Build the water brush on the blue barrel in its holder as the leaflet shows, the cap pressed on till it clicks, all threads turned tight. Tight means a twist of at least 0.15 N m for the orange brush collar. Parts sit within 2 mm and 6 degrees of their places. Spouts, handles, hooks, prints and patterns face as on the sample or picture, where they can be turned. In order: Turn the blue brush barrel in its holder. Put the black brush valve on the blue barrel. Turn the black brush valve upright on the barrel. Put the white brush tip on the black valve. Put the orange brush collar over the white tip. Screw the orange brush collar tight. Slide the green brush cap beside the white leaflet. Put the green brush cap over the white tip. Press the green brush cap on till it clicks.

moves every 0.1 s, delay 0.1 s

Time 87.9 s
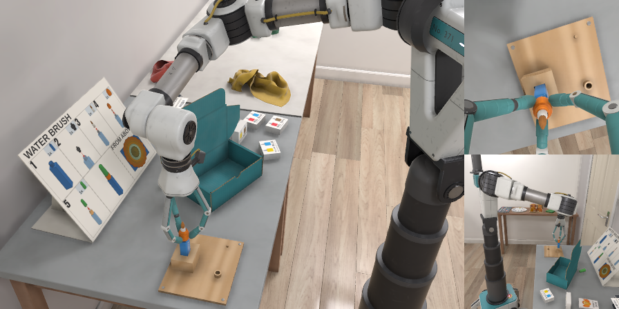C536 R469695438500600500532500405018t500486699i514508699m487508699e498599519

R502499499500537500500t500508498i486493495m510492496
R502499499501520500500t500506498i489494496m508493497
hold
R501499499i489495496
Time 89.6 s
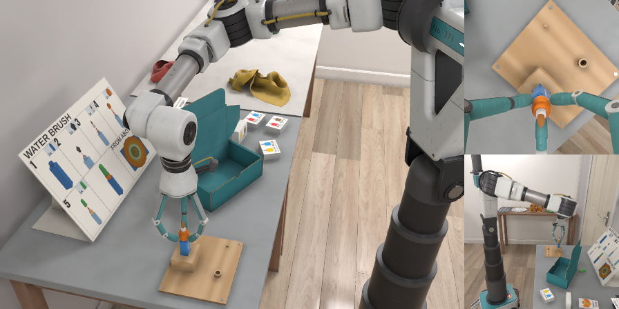C536 R469695438500600500500500400026t500481699i517510699m483509699e498600519

R501498500500492500500t500498500i502501500
R501498500500478500500
R501498499500461500500t500499500m499501500e499494501
R501499499500446500500
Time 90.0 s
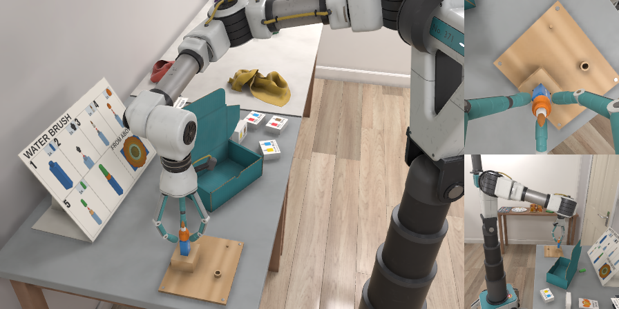C536 R469695438500600500519500402030t500478699i519511699m481510699e498600519

R502499499500436500500
R502499499500431500500
R501499499500429500500
R501499499500428500500
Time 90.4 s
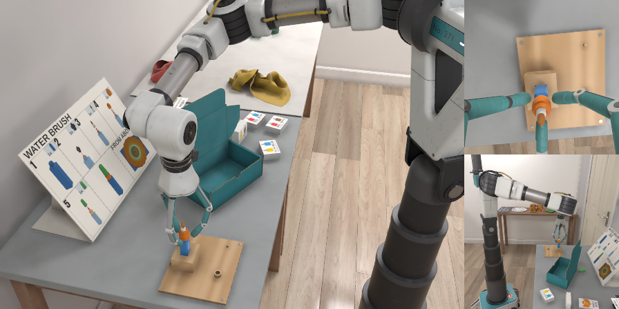C536 R469695438500600500579500439031t500478699i519511699m481511699e498598519

R501498499500428500500e498493499
R501498500500428500500
R502499500500428500500
R501499500500428500500
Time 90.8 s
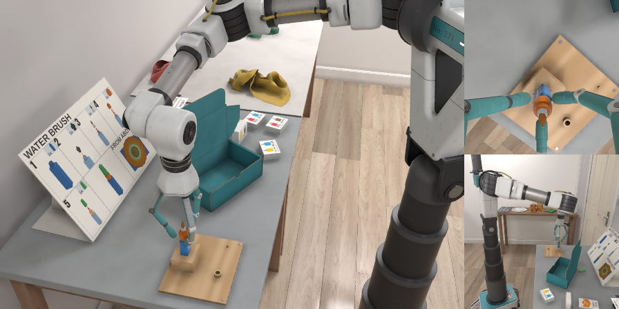C536 R469695438500600500599500514031t500478699i519511699m481511699e497596519

R501499499500427500500
R501499499500427500500
R501499499500427500500e499495500
R501498500500428500500
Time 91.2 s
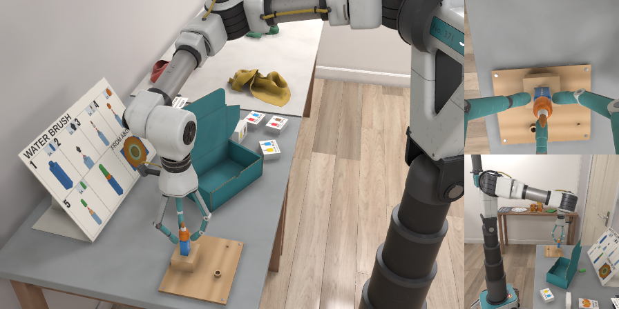C536 R469695438500600500558500581031t500478699i519511699m481511699e497595518

R501498500500428500500
R502498499500428500500
R502499499500428500500
R502499499500427500500e499495500
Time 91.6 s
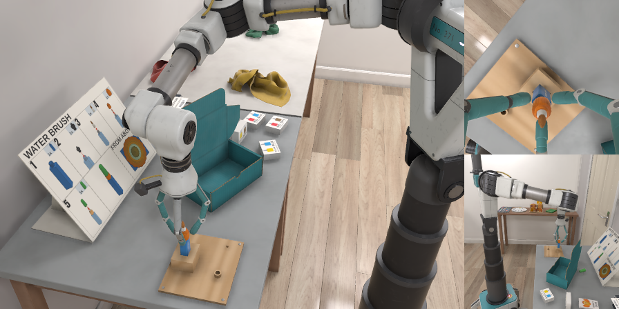C536 R469694438500600500482500598031t500478699i519511699m481511699e496593518

R501499499500427500500
R501499499500427500500
R501498499500428500500
R501499500500428500500
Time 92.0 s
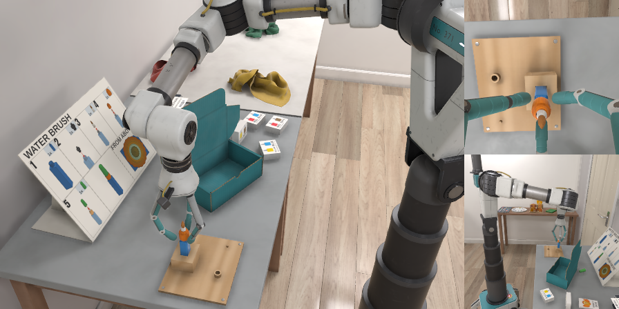C536 R469695438500600500417500556031t500478699i519511699m481511699e496592517

R501499500500428500500
R501499499500428500500
R502498499500432500500e499495499
R502498499500439500500
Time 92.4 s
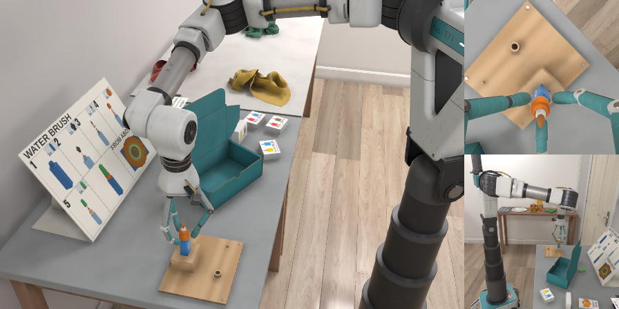C536 R469695438500600500401500489031t500478699i519511699m481511699e496591518

R502499499500453500500
hold
R501499499501487500500
hold
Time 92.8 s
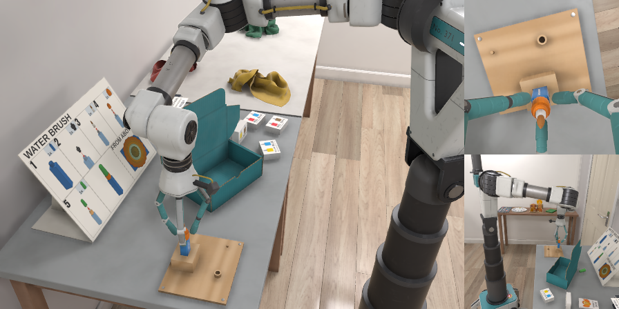C536 R469695438500600500417500444031t500478699i519511699m481511699e495590517

hold
hold
R501499500500500500500t500502500i498499500m502499500
Rt500504500i496498500m504498500
Rt500504500m504498500
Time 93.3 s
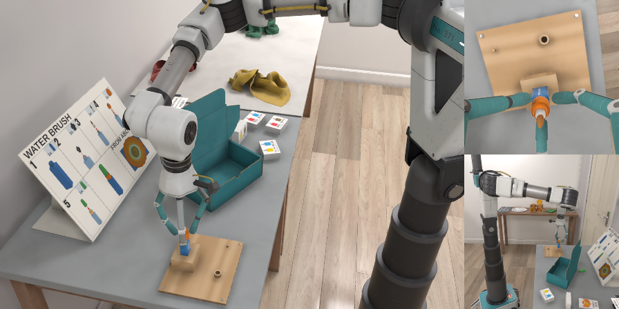C536 R469695438500600500418500442029t500479699i518510699m482511699e495590517

Rt500501500i500500501m500499500
Rt500504499i495497498m505497498
Rt500509497i489493496m511493496
R501498499500502500500t500512496i485491494m516491494
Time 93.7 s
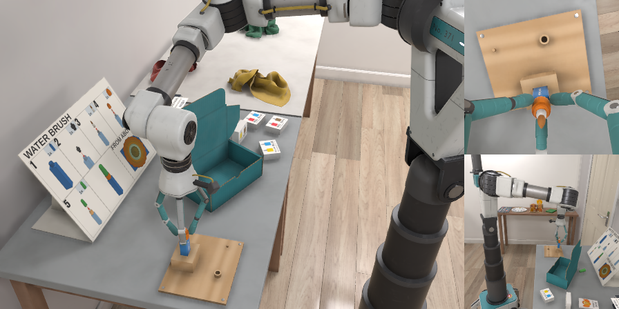C536 R469695438500600500418500442021t500483699i514508699m485508699e495590517

R501498499500513500500
R501498499500526500500m514492495
R501499499500541500500
R501499500500552500500i486493495
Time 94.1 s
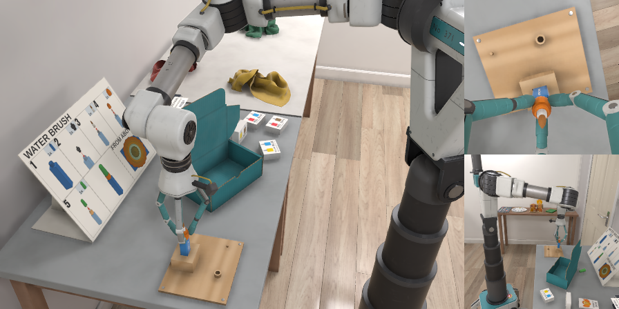C536 R469694438500600500410500457018t500484698i514507698m487508698e495590517

R501499500500559501500i485494495m512491495
R502499500500561501500
R502499499500556501500
R502499499500550500500e500501500
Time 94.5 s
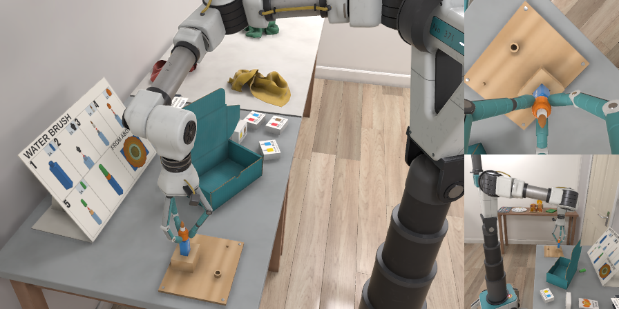C536 R469695438500600500402500518018t500484698i514507698m487508698e496591518

R501499499500546500500
R501499499500545500500
R501499499500544500500
R501499499500544500500
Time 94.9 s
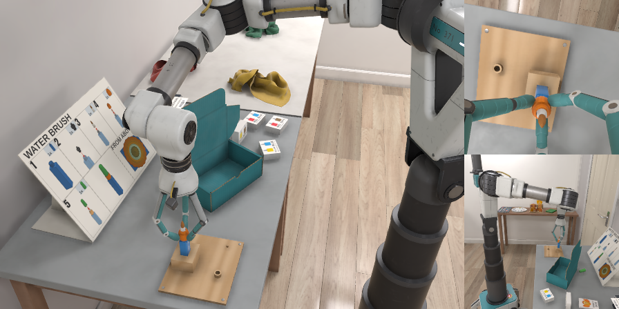C536 R469695438500600500424500565018t500484698i514507698m487508698e496592517

R501499499500544500500
R501499499500544501500
R501499499500544501500
R502499499500544501500
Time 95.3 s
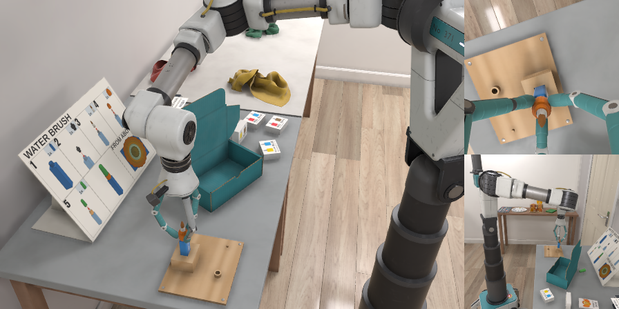C536 R469695438500600500458500591018t500484698i514507698m487508698e496593518

R502499499500544500500m512490495
R502500499500542500500
R501499499500530500500
R501499499500517500500
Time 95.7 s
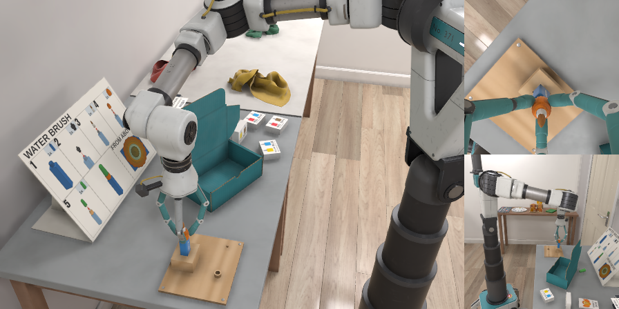C536 R469695438500600500510500600018t500484698i513507698m487507698e496594518

hold
hold
hold
hold
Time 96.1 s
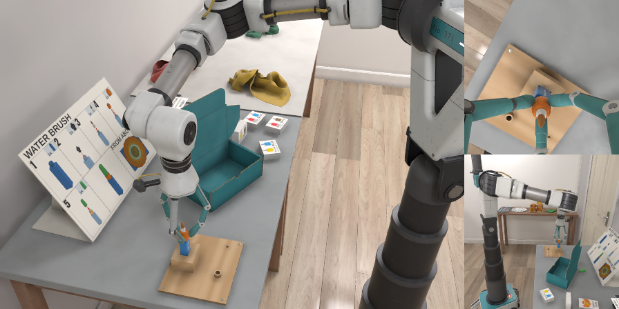C536 R469695438500600500520500598018t500484698i513507698m487507698e496594518

R501499500500505500500e500498501
R501499500500510500500
R501499499500514500500
R501499499500516501500
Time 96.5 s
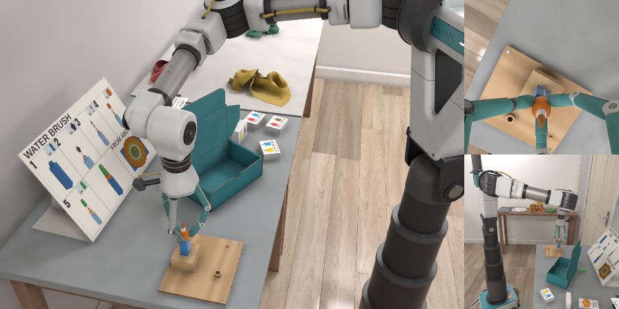C536 R469695438500600500528500596018t500484698i513507698m487507698e496594518

R501499499500524501500
R501498499500533500500
R501498499500539500500
R501499499500542500500
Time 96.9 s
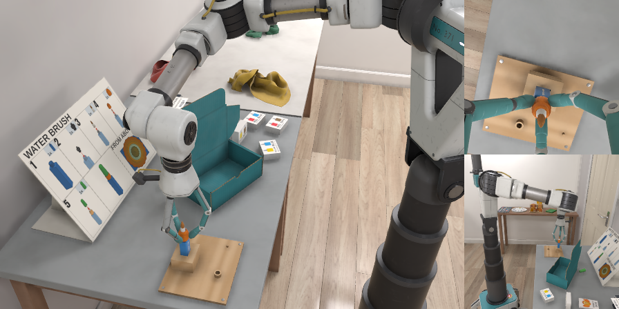C536 R469695438500600500556500583018t500484698i513507698m487507698e496594518

R502499499500543500500
R502499500500544500500
R501499500500544500500
R501499499500544501500e501502502
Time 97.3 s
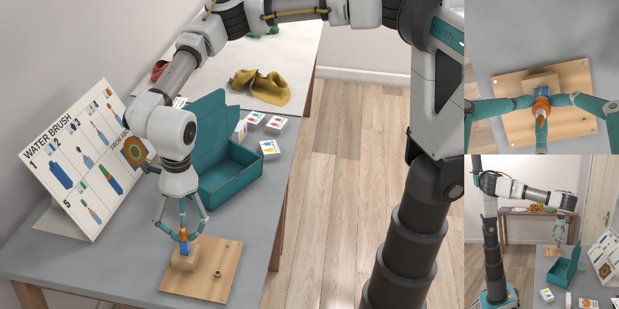C536 R469695438500600500585500552018t500484698i513507698m487507698e497595518

R501499499500544501500
R501499499500542500500
R501499499500531500500
hold
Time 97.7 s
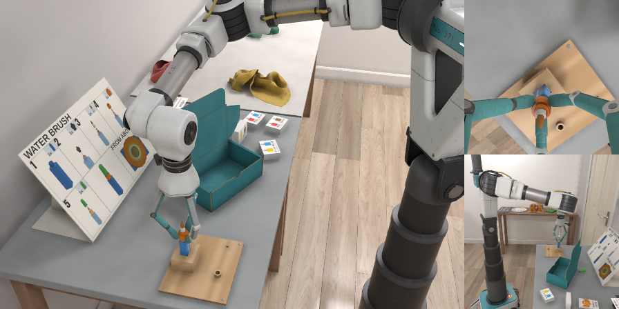C536 R469695438500600500600500504018t500484698i513507698m487507698e497596519

hold
hold
hold
hold
R501499499500505500500
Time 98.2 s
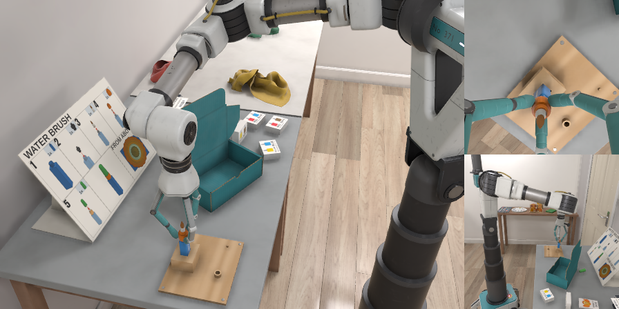C536 R469695438500600500600500498018t500484698i513507698m487507698e497597519

R501499499500510500500
R501499499500514500500
R502499499500516500500
R502499500500524500500
